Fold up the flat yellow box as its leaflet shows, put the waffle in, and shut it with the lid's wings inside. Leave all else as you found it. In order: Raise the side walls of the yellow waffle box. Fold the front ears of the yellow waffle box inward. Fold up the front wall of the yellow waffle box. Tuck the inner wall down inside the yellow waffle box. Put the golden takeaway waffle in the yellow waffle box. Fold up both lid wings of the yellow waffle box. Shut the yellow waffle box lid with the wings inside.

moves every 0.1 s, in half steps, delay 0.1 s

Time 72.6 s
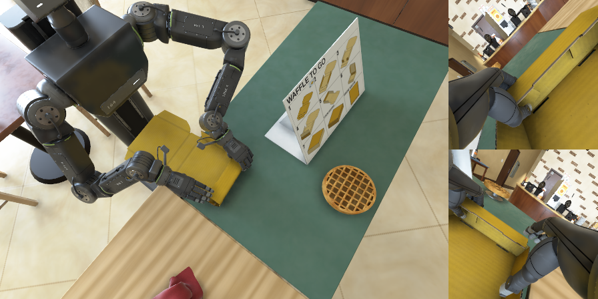C565 R465690302541591499581463455081t513489603i518590604m504590605r489590602l476588586e363697307 L500702325521596480430529565005t514466600i519446603m503450603r490451601l477446592e497645418

Lt502479490i499520492m501507496r500502499l500502500
Lt503479489i501521492l500501500
Re496488480
R499498503e487462439 L498500501m500508496r500503499l499499500
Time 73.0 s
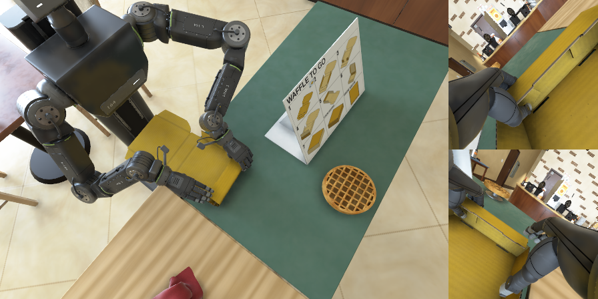C565 R465690302541591499581463455081t513489603i518590604m504590605r489590602l476588586e363697307 L500702325521596480430529565004t516466600i523447603m504450603r490450601l477448592e497645418

Re481432402 Li492517493
Re482408382
Re487394385 Lt499479490i493520492
Re493386393 Lr501501500
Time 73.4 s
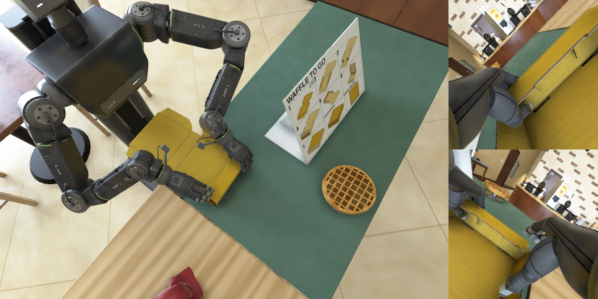C565 R465689303541591498581463455081t513489603i518590604m504590605r489590602l476588586e361689295 L500702325521596480430529565004t515465600i519447603m504450603r490451601l477447592e497645418

Re500384408
Re507384420
Re512388433
Re519388443
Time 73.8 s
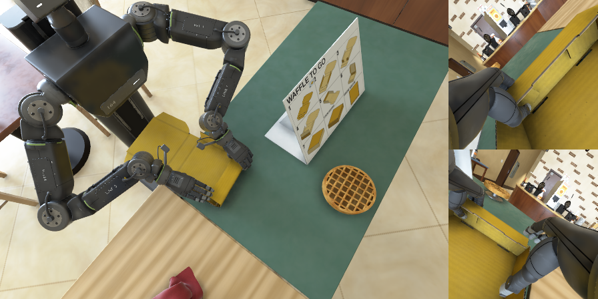C565 R465690303541591498581462455081t513489603i518590604m504590605r489590602l476588586e361667277 L500702324521596480430529566004t513465600i514447603m503450603r490451601l477447592e497645418

Re522390453
Re526394462
Re529394469 Lt503480491m501508495
R497500499e530402478
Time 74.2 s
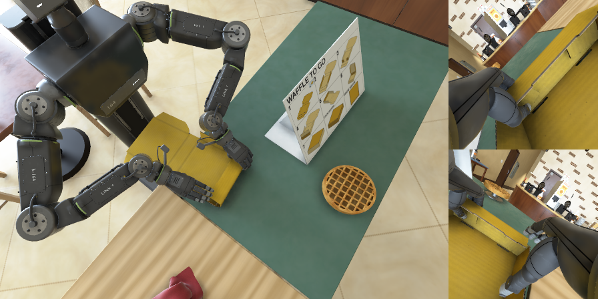C565 R465690303541591498581462455081t513489603i518590604m504590605r489590602l476588586e364655272 L500702324521596480430529566004t513465600i514447603m503450603r490451601l477447592e497645418

Re522426485
hold
R498498501
hold
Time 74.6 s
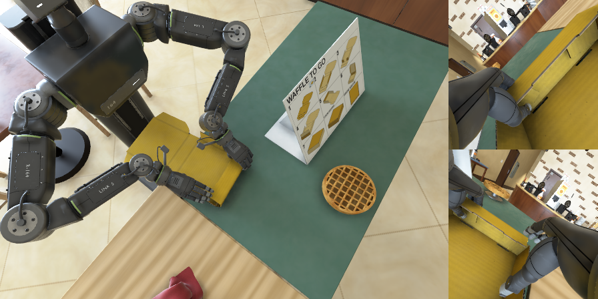C565 R465690302541591499581463455081t513489603i518590604m504590605r489590602l476588586e368642269 L500702324521596480430529566004t513466600i514447603m504450603r490451601l477447592e497645418

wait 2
Lt502481491m500509495r499501499
hold
Lt501484493i502518494m500508496
R507498508499494509500 L501500502501500502500t501493497i501508498m501503498r501500500
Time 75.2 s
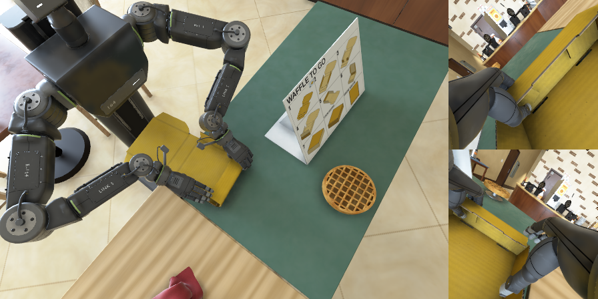C565 R464690302541591499581463455081t513489603i518590604m504590605r489590602l476588586e368641269 L500702324521596480430529566004t513466600i514447603m503450603r489451601l477447592e497645418

R517496517498486518500 L500500500504498505500t500501500i500499500m501500500
R527494526499480526500 L500500500507498508500m501499500r501499500l500499500
R533492530499476530500 L500498500508500510500t500501500i499499500m500498500r500498500l500497500
R534492532499476530500 L500486500511500511500t500501500i499499500m500498500r500497500l500496500
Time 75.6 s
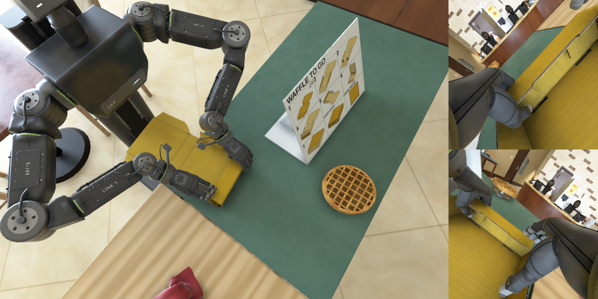C565 R467689305532595501587471461081t513489603i518589604m504590605r489590602l476588586e372639269 L500702324519597482429526566009t513468600i514444603m504448603r490450601l477446592e497645418

R531492531497476531500 L502472499511500511500t500505501i499497500m500496500r500494500l500494500
R525492525499480524500 L500450500511500511500t500512503i501493501m500493501r500490501l500491500
L498432501511500511500t500515504i502491502m500493502r499491501
L491434504506512510500t500513503i502495501r499493501e507456512
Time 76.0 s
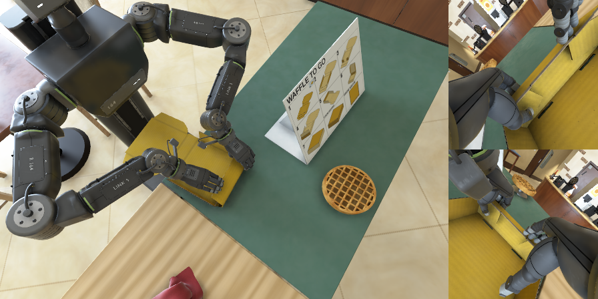C565 R472689309517599503595485472081t513489603i518590604m504590605r489590602l476588586e381633271 L500697324513598488428518567022t513475602i514439604m503442604r490442602l477438592e498641417

L480448504500528511500i503500501m500497501e507460523
Rm500499501 L472464505495542510500i502503500e507474540
Ri500498501 L469474508493548509500t500500501e505482541
L475482508494538507500t500498500
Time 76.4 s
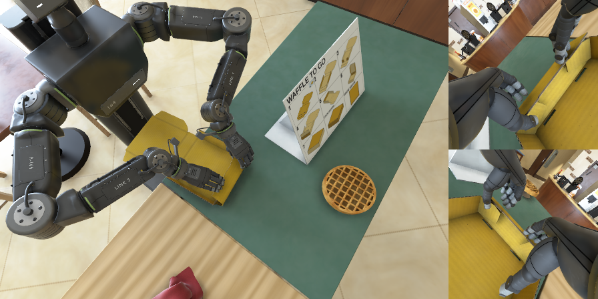C565 R472688309515599503595486474081t513489603i518590604m503590605r489590602l476588586e382631271 L496689325505599487440513579035t513486605i517438605m503438605r489438602l477436592e499634422

Rm500499500
Ri499499500m500499500
Ri499499500
L498498501
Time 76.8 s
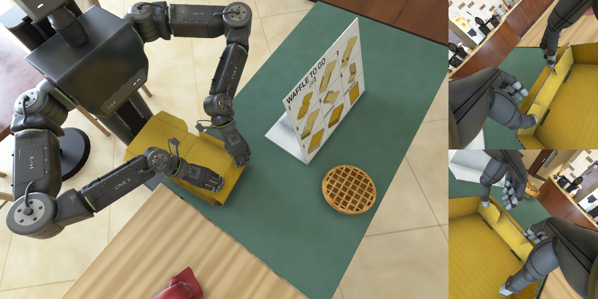C565 R472688309515599503595486474081t513489603i517587605m503590605r489590602l476588586e382631271 L494688325502599485448514584033t513484605i517438605m503438605r489438602l477436592e499634425

hold
Ri500502499
Ri501503499
Ri501504499
hold
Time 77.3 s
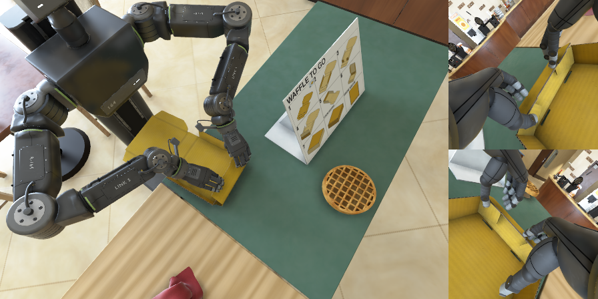C565 R472689309515599503595486474081t513489603i518587605m503589605r489590602l476588586e382631271 L494688325501599485448514584033t513484605i517438605m503438605r489438602l477436592e499634425

Ri500504499
hold
Ri500499500
Rt502501501i500501500
Rt521514502i501505498m500505499r500501499
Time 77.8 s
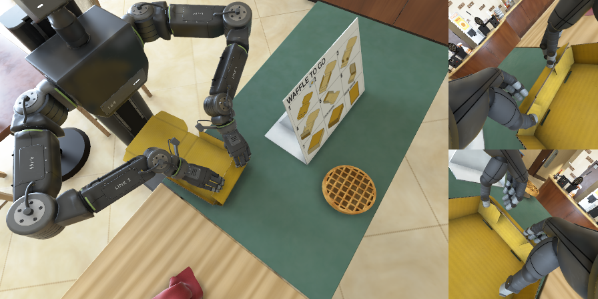C565 R472689309515599503595486474081t513489603i518588604m503590605r489590602l476588586e382631271 L494688325501599485448514584033t513484605i517438605m503438605r489438602l477436592e499634424

Rt544540495i503520489m500513497r499509496l499502499
Rt549564479i504528481m500526492r498516493l496505497
Rt525577463i504525480m500532484r496527483l493510492
Rt493566463m500522487r497520486l492513487
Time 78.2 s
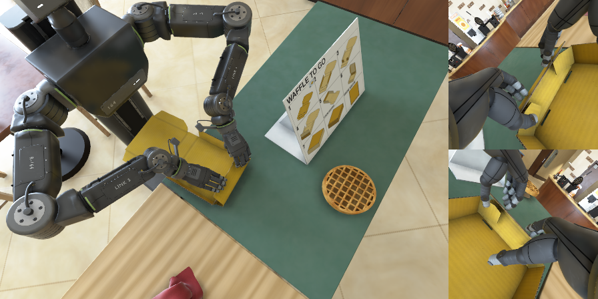C565 R472689309515599503595486474062t563533594i520608594m503609601r488602598l474591584e382631271 L494688325501599485448514584033t513484605i517438605m503438605r489438602l477436592e499634424

Ri501507493m500513488r498512490l494512487
Rt487515491i501504496m500506494r499507493l496507492
Rt491505498i500501499
R485496512499502498500i500501499 L500494500503496503500
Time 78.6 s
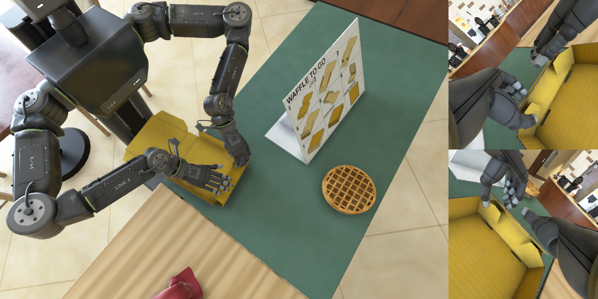C565 R472689309515599503595486474025t550585563i522618584m503628586r485620584l467602574e382631271 L494688325501599485448514584033t513484605i517438605m503438605r489438602l477436592e499634425

R454492537500506496500i500502497e485502495 L501480497512486508500
R427494567502508493500e486510497 L508468493520476514500
R419506594501510491500i500501499 L516464485525468516500
R430530607501510491500i500500499 L525470477529464519500
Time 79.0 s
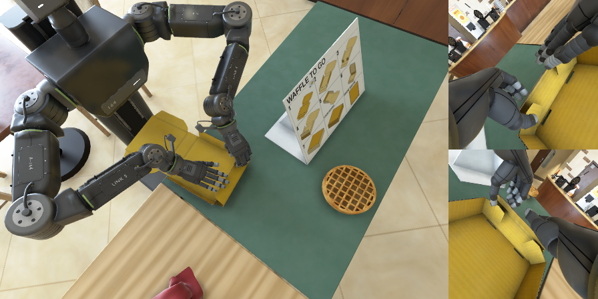C565 R467688314517598503595484471024t546587563i522619584m503629586r485622582l467602574e381632271 L495686325499599489443508582033t513484605i517438605m503438605r489437602l477436592e499632422

R454558608503512490500i500500499 L533482474531464518500
R476584599503512490500i500501498e566592537 L539494472531464518500
R490606579502512489500l500500499e558602544 L540500471531464518500e477480414
R498608556502510489500i500502498e540594542 L537502473525468516500e474476422
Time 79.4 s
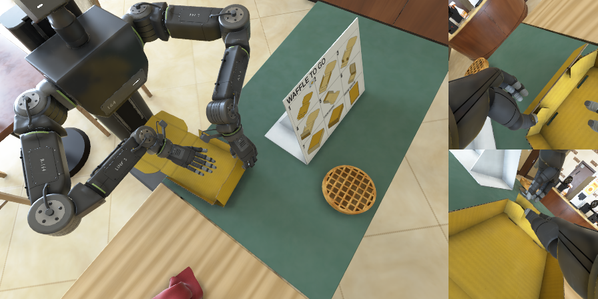C565 R458697331523597502591479464025t546587563i522619583m503629586r485622582l467602573e390646275 L500683321487599506427486567033t513484605i517438605m503438605r489437602l477436592e497627408

R498586533 L523500482517478511500e480478443
R498558516l500500499
R498536505l500503497
R499524503
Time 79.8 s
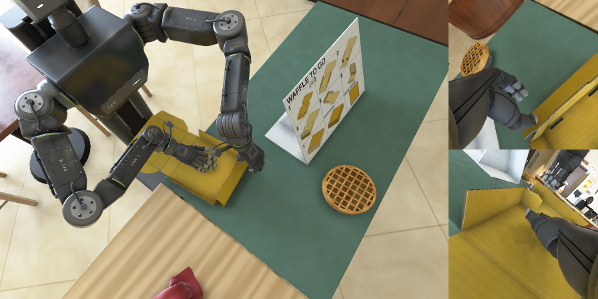C565 R458711336527596502589476461025t546587563i522621581m503629586r485622582l467600576e392655279 L504683318480597514421476556033t513484605i517438605m503438605r489437602l477436592e494624402

hold
R498508501
hold
Rl500500499
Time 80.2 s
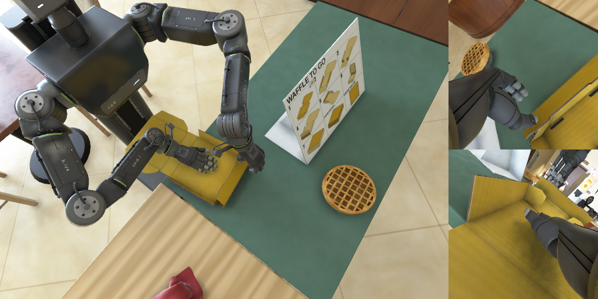C565 R458713337527596502589476461025t546587563i522621581m503629586r485622582l467603572e392657280 L504683318480597514420476556033t513484605i517438605m503438605r489437602l477436592e494624402

hold
hold
R499502503l499500500 L503514501504498505500
R499504503l499500500 L504532500508498510500
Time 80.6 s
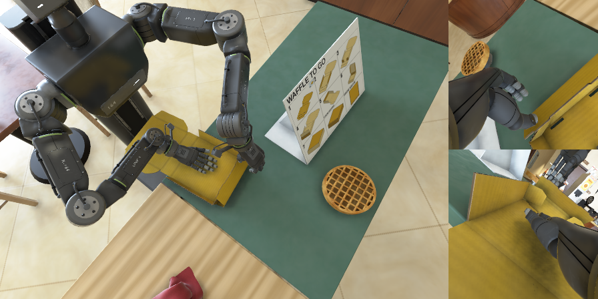C565 R458713336527596502589476461025t546587563i522621581m503629586r485622582l467602574e391657280 L504683318480597514420476556033t513484605i517438605m503438605r489437602l477436592e494624402

R499506503 L498544505509498512500
Rm500498502l500501499 L487544510
Rr500499501l500501498 L480542514
Rm501498502l500501498 L478538515
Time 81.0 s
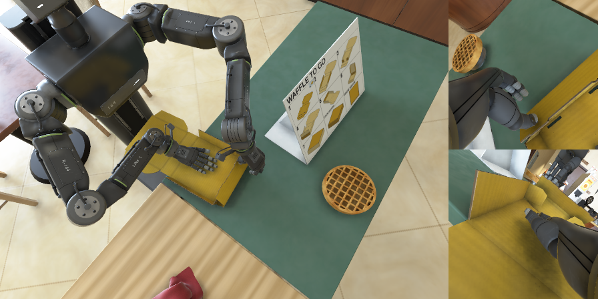C565 R458714337527596502589475461026t546587563i522621581m503630585r485622581l466602573e391657280 L504688319475595517421470554033t513483604i517438605m503438605r489437602l477436592e494627400

Rm501499500l500500499 L482530514
Rl501500500 L485526512
Rr500499502l500501498 L484518513t499495500
Rm500499501 L480510514t499493500
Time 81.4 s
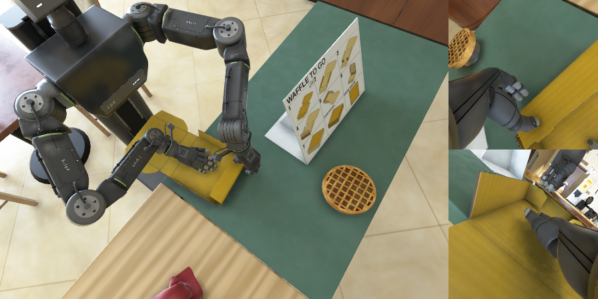C565 R458714337528596502589475461026t546587563i522621581m504629584r485622581l467602574e391657280 L501692321474595517422469554038t513488605i517438605m503438605r489437602l477436592e494629401

Rr500498502l499502497 L476504516t499493500
R500500500501500502500r500499501 L477502518t499493499
Rm500499502r500498502l499502497 L480500514499500498500
Rl499502497 L484500513499500496500
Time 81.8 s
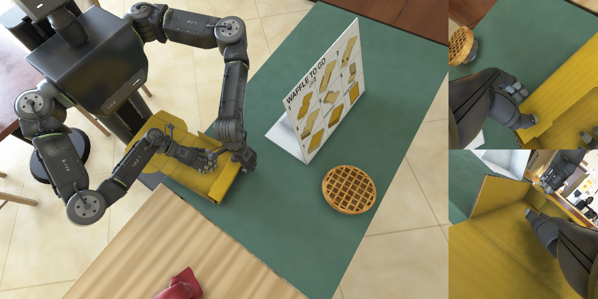C565 R458714337528596502589475461026t546587563i522621581m504629584r485623581l467602573e392657280 L498693323474595517422469554032t513482605i517438605m503438605r489437602l477436592e495629402

Rl499502496
Lt500501501
Rm499498502r500497503 Lt500502501
Rl500502497 Lt500503501
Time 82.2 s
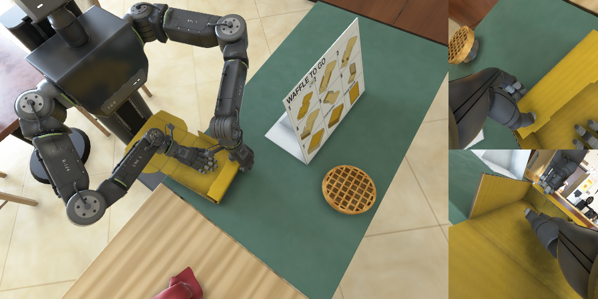C565 R458714337527596502589476461026t546587563i522621581m504629585r485622581l466603573e392657280 L496693324476596517421470554029t512480604i517437605m503438605r489437602l477436592e496629404

hold
Rl500501498 Lt500503500
Lt500503500
Lt500503500i500501500
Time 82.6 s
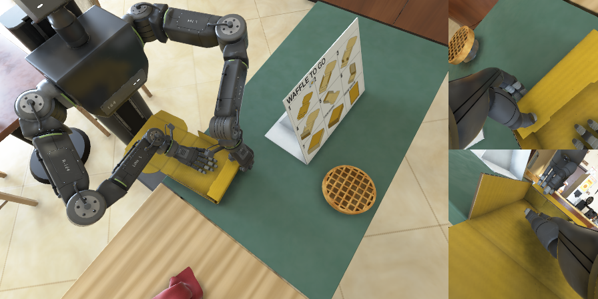C565 R458714337527596502589475461025t546587563i522621581m504629585r485622581l467603573e392657280 L496693324476596517421470554031t512482605i517437605m503438605r489437602l477436592e496629404

hold
hold
hold
R504492500497496497500 Lt501504500i500499500m500498500r500497500l500498500
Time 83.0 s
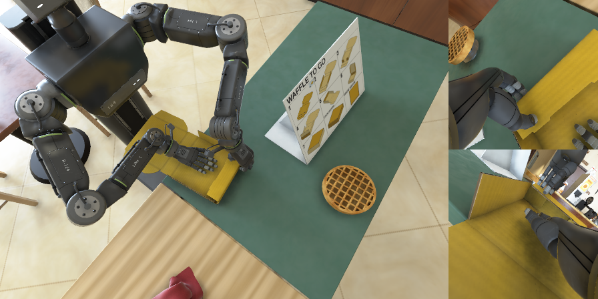C565 R458714337527596502589475461025t546587563i522621581m504629585r485622582l467602573e392657280 L496693324476596517421470554033t512484604i517438605m503438605r489437602l477436592e496629404

R510482498493492492500 Lt501505500i501498500
R530484495491490488500m499499502r500498503 Lm500498500r500498500
R548490492493490488500m500501500r500501500e514488503 Li500499500
R563498491495490487500r500502498e520490507
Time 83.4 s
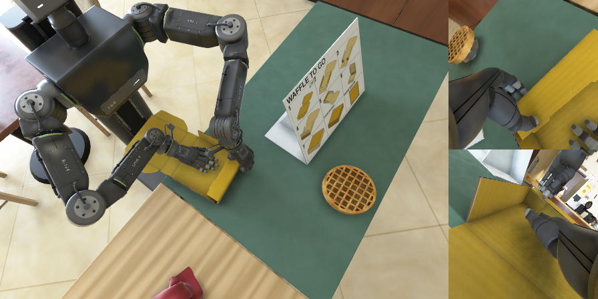C565 R461712336531595500589471466025t546587563i522621581m503628587r485620584l467602573e392656280 L496693324476595517421470554039t513488604i518436605m503436605r489435602l477434592e496629404

R568502488498492488500m501501499e523492510
R568502482498494490500m501502498r500502497e521492509 Lt500500501
R561500476r500502497e517490506
R543498477m500501498r500502497 Lt500499500
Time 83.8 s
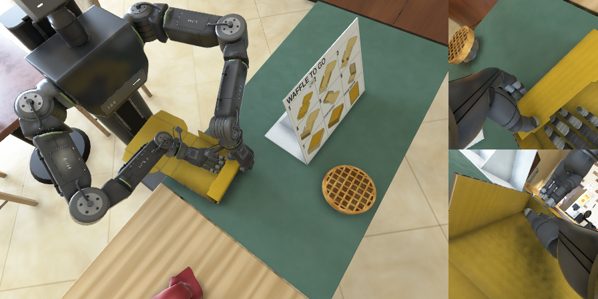C565 R472712334536593499589465470026t546587563i522621581m504629585r485620584l467603573e396654281 L496693324476595517421470554040t513488605i518436605m503436605r489435602l477434592e496628404

R519498482500500500500 Lt500499500
R473498480501510502500l500502497 Lt500498500
R435498470500518504500m499500500l500501498
R417498451498524505500m499501498r500502497e443498471
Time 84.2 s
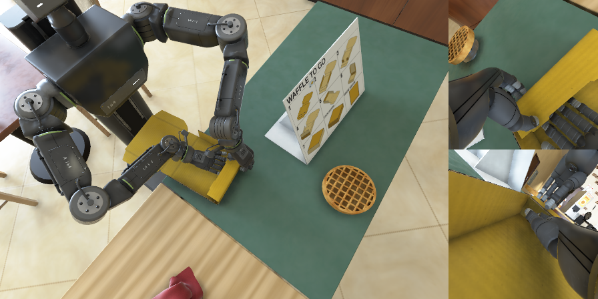C565 R474712330536593499588465468025t546587563i522621581m504628587r485620585l467603572e394654280 L496693324476595517421470554039t513487605i518436605m503436605r489435602l477434592e496629404

R423498435495526508500l499502498e443490469
R453500435496520506500e459484477 Lt499498500
R487500445498514505500e478486487
R513500461499508503500 Lt500498499
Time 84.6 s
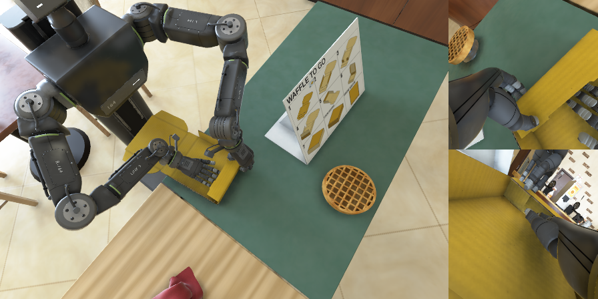C565 R464712322533594493585467459024t546587563i522621581m503627588r486619585l466604571e387653276 L496693324476595517421470554038t513487605i518436605m503436605r489435602l477434592e496629404

R525498471
R523498482
R509498496 L499500503497500499500
R467494521501498502500 L503502507495502493500
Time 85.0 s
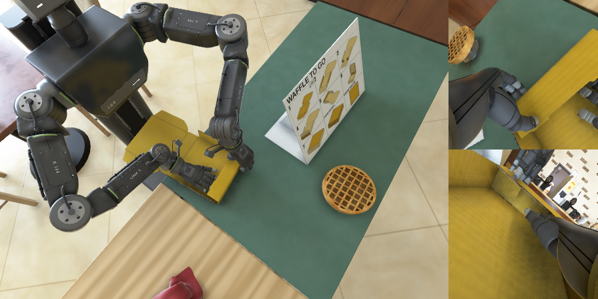C565 R467712316532594492584468456024t546587563i522621581m503627589r486619585l466604570e386652276 L496693324476595517421470554038t512487604i518436605m503436605r489435602l477434592e496629404

R430484540502494506500m500502497e477496492 L506504510490504487500
R420462538505488509500e462472478 L505508513488502481500t500497500
R436436517508480510500 L500510511486502480500t499497500
R462410485508474510500 L497514510486500480500
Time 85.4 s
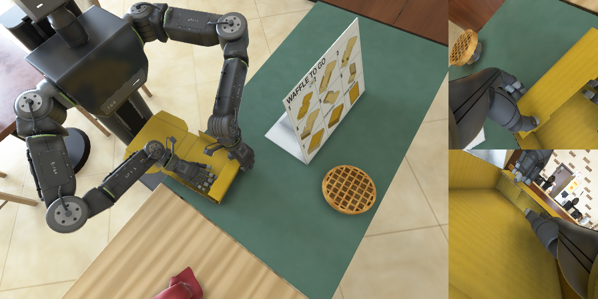C565 R458709320530595494586471459024t546587563i522621581m503626589r486619585l466604570e381649273 L497694325482598513420478556039t514487604i518436605m503436605r489435602l477434592e496629407

R481394458507472508500 L496516506486500482500t498497500
R500404444507474506500 L496514506488500485500
R513426439506478504500e437422482 L495512504491500488500t498497500e503502503
R520448436503482503500e456438491 L495510504492500490500t498497500e499498503
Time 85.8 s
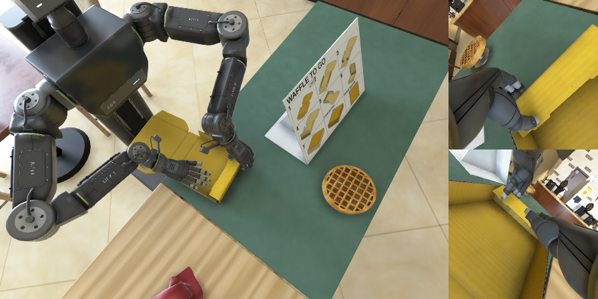C565 R454696316526597501592476469024t546587563i522621581m503626589r486620585l466604570e372638269 L496695325491599507419489557038t513486604i518436605m503436605r489435602l477434592e497629408

R524460439503484501500 L497510503
R519472454501488502500 L497508503496500495500
Lt498499500
R503492492500498500500
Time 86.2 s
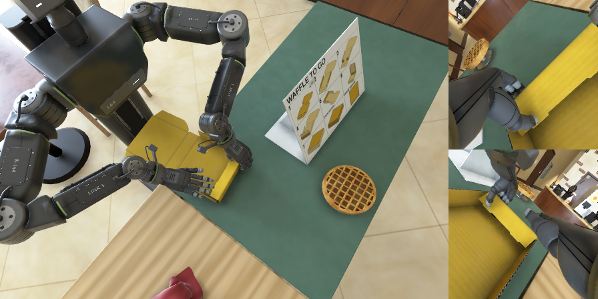C565 R458689306524597505595478478024t546587563i522621581m503626589r486620585l466604570e365629268 L496697326495600504418494557036t512484604i518436605m503436605r489435602l477434592e497629409

Lt499501500
hold
hold
L501504508491502488500t500500501i500505500m500505500r500505500l500505500
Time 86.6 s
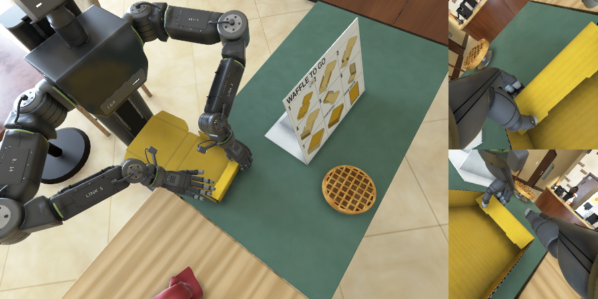C565 R458688305524597506595478479024t546587563i522621581m503626589r486620584l466604570e365628268 L496697326496600503418494557036t512485604i518436605m503436605r489435602l477434592e497629409

L501506513485504478500t501500500
L501512513478504470500i500505500m500505500r500505500
L501518508477502468500i500505500m500505500r500505500l500505500
L501520504476500471500t499500500i500499500m500505500r500505500l500505500
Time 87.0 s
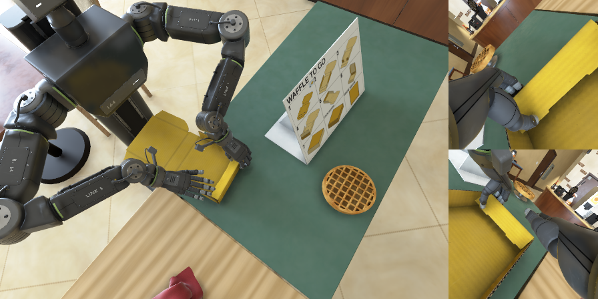C565 R458688305524597506595478479024t546587563i522621581m503626589r486620584l466604570e365628268 L496698327509599494420510558032t514485604i518441605m503441605r489441602l477439592e498632411

L501518502478500472500i500499500m500505500r500505500l500505500
L500514500482500477500m500505500r500505500l500505500
L502510499487500484500m500505500r500505500l500505500
L504506499491500488500t500491499i500505499m500502499r500503500l500503500
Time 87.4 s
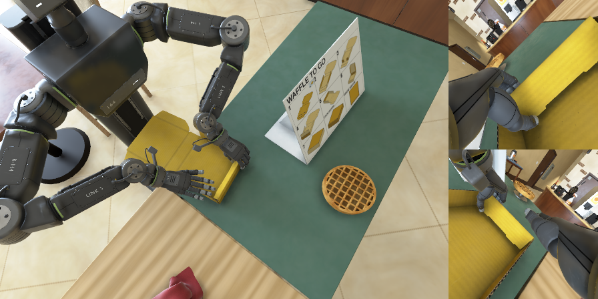C565 R458688305524597506595478479024t546587563i522621581m503626589r486620584l466604570e365628268 L497700326522596485422526557030t513486604i518440605m503446606r489447602l477445592e497636411

L504504499493500492500t501489499r500501500l500501500e499506498
L504502500495500493500t501488498i500506499m500501499r500502500l500501500
L503500501495500493500t501490498i500505499m500503499r500503499l500502500
L503500501499500496500t500490498i500505499m500506498r500504499
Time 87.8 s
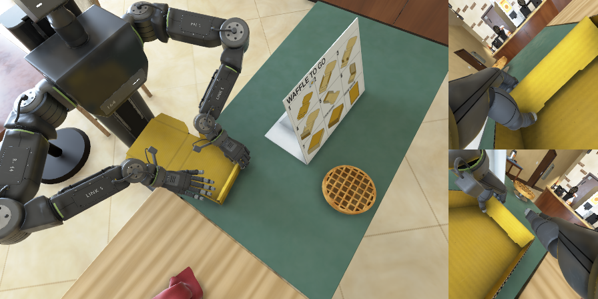C565 R458688305524597506595478479024t546587563i522621581m503627589r486620584l466604570e365629268 L498701326525595482423531556021t513480604i518445605m503447605r489448603l477447592e497637411

L500500500500500500500t500490498i500506499r501504499l500503499
L500500500501500504500t500490498i500506499m500505499
L498502501502500506500t501489498i500507499m500505499r501503499l500501500
Rr500502497 Lt501488497i499507498m501506499r500503499
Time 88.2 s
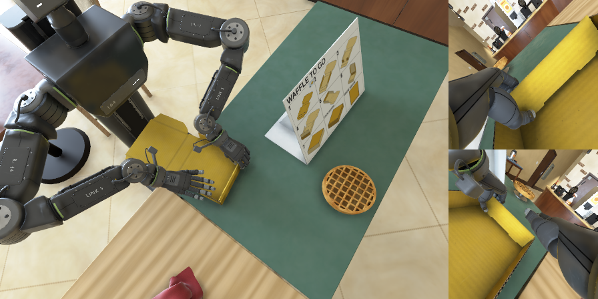C565 R458688305524597506595478479024t546587563i522621581m503627589r486620584l466604570e365628268 L498701326525595482423531556015t513476603i518448604m503450604r490451602l477449591e497637411

Lt501487496i499508498m501506498r500503499
L499502503t501486496i499509498m501507498l500501500
Lt501486496i500509498r500503499
Rr499502497 Lt501485495i500509497m500507498
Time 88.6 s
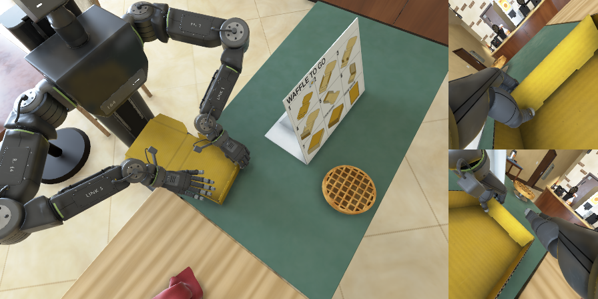C565 R458688305524597506595478479024t546587563i522621581m503627589r486620584l466604570e365629268 L498701326523596483423529556009t513473603i517451605m504453604r490453601l477450592e497637411

Lt501483494i500510496m500508497l500501500
Rt501500500i500499501r500501499l500499501 Lt501481493i499511496
Rt512490505i499494506m500500499 Lt502480492l500501500
Rt520468520i498488512m500489508r501495505l501497503 Lt502479492i499511496m500508497r500502500l500501500
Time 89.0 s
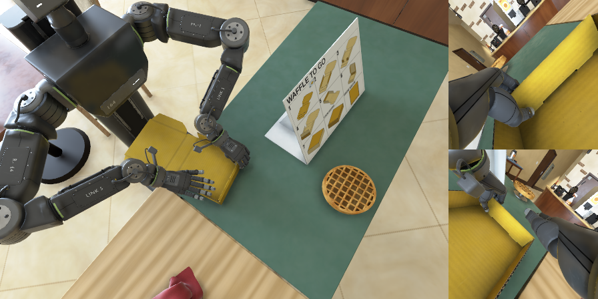C565 R458688305524597506595478479025t549586564i522619583m503627589r485620584l466604571e365629268 L498702326523596483423529556006t513472603i517452604m504454604r490454601l477451592e497637411

Rt508443534i496476519m500478514r502483513l504496505 Lt502478491i500513495m500509497l500502500
Rt477425537i497475517m500468514r503478515l507492509 Lt502477490
Rt453433525r503478512l509485513 Lt503475489i500515494m501510496r500503499
Rt457456510i499489505m500485504r502484507l507489510 Lt503474488m501510495l500502500
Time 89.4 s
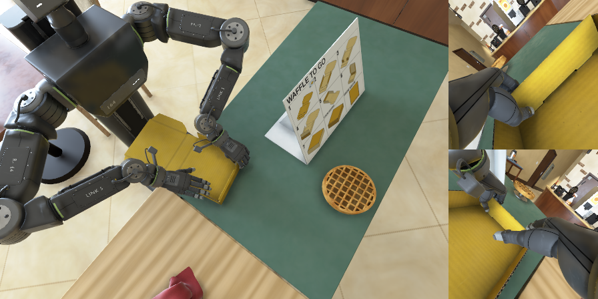C565 R458688305524597506595478479061t551525601i518596601m503600604r488602597l471598578e365629268 L498702326523596483423529556005t513471603i517453604m503455605r490455601l477452592e497637411

Rt475475499m500493501 Lt503473487i499516493m501511495
Rt489488497l501498502 Lt503472487i499516493r501503499
Rt494494498 Lt503470486i499517493m501511495l501502499
Lt503469485i498517492m500511495
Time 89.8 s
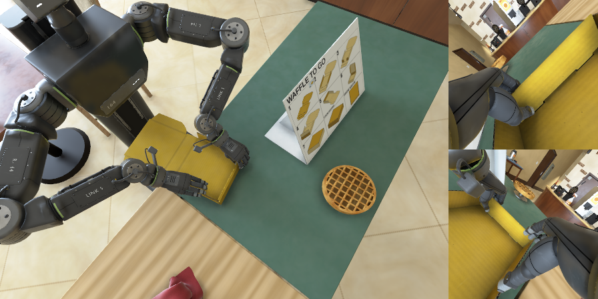C565 R458688305524597506595478479081t516491604i518589604m503590605r489590602l476587586e365629268 L498701326523596483423529556004t514471604i520454605m504456605r490456601l477454592e497637411

Lt503468483m500512494
Lt503468482i499519490r500503499
hold
Lt505466481i501520489
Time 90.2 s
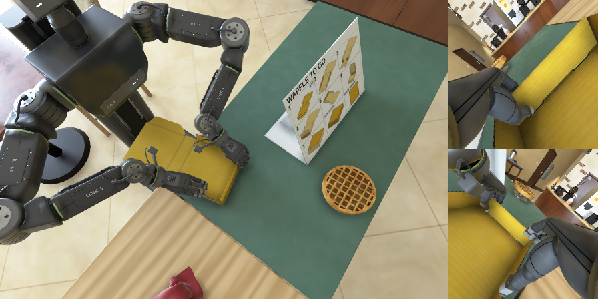C565 R458688305524597506595478479081t513489603i518589604m503590605r489590602l476588586e365629268 L498701326523596483423529556003t513471604i517454605m501457605r490457601l478455591e497637411

hold
Lt504465479i498521489m503512493
Lt504464478i499522488m503513492
hold
Lt504463477i498523487m500514492
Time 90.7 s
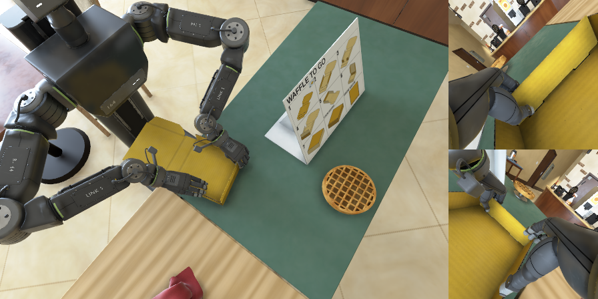C565 R458688305524597506595478479081t513489603i518589604m503590605r489590602l476588586e365629268 L498702326523596483423529556003t514470604i518454605m504456605r490457601l478455591e497637411

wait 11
R523502499498494505500
R549506498497488510500
R572508498497482514500 Lt503463477m500515491r500502500
R575510499497482514500
